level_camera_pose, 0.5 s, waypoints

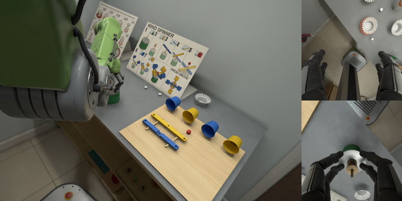R -127 477 649, 0 100 2, -100 0 0, 39, tips 18 -28 146, 18 27 146, -18 28 147, -18 -28 147. L -427 334 771, 0 100 0, 100 0 8, 126, tips 18 74 147, 18 -74 147, -18 -74 147, -18 74 147. Base. Camera 568, 8 63 77, 99 -12 0
R468619412500600502400500500039t500500500i500500500m500500500r500500500 L393584443500600500600500508126t500500500i500500500m500500500r500500500 B500500500

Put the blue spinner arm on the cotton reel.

R469609412500600502400500500040m500501500
